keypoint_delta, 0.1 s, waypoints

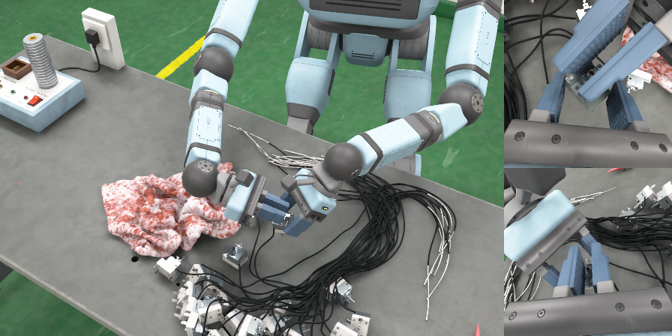R 21 912 792, 91 32 -26, -32 16 -93, 13. L 37 954 808, -65 73 -21, -36 -4 93, 53. Camera 1041, -3 70 71, 100 4 0

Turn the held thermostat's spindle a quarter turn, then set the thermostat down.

R500500500496502488504498512 L501500501503501489496499508
